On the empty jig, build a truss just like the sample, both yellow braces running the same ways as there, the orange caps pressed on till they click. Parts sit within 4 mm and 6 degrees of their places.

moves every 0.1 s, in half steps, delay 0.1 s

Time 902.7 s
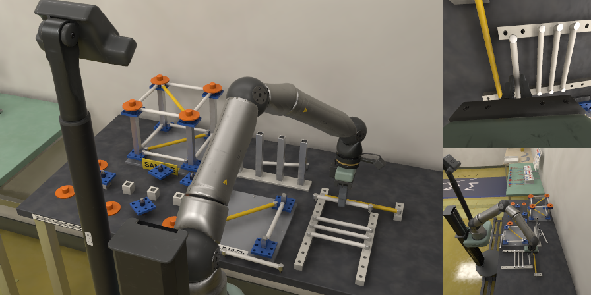C532 R581743554496599488465488407011e513643529

R403480462
R400486461
R398488462e429450463
R399488463
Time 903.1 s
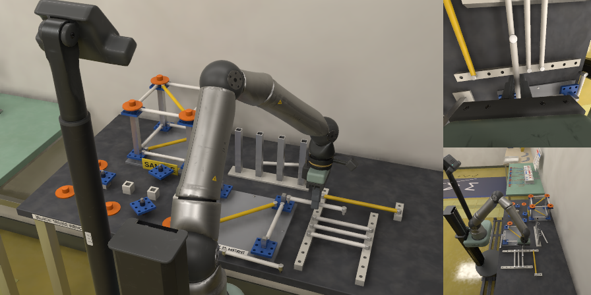C532 R560739546496599489465488407011e498629521

R399488463
R400490461
R398490462
R399490463
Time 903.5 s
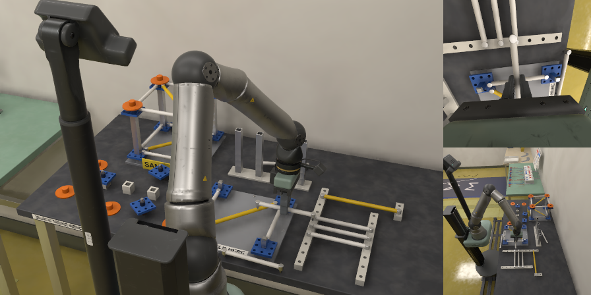C532 R537737538496599488465488407011e484618510

R401490463
R401492463
R401498463
R406506465
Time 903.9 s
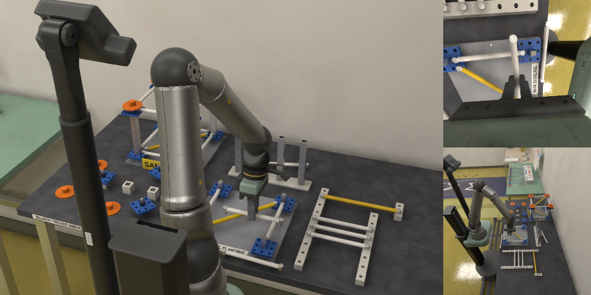C532 R514735529496599488465488407011e476610494

R432522473
R458534483
R480536494
R495530498
